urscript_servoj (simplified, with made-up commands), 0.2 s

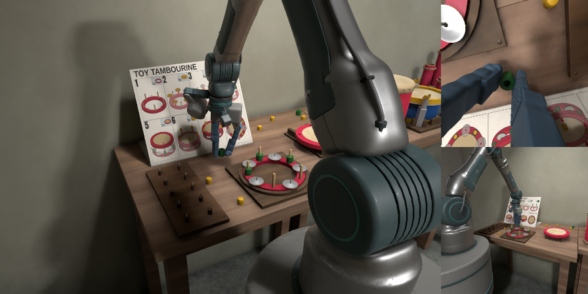R joints -6 33 108 5 37 23, 554 67 38, 2 5 -100, 35 93 5, 18. Torso joints 45. Camera -230 273 491, 85 -23 -48, -27 -96 -1
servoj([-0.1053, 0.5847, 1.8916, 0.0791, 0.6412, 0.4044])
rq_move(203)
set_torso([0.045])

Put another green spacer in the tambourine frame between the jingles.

servoj([-0.0678, 0.4913, 1.9609, 0.0751, 0.6640, 0.4413])
rq_move(222)
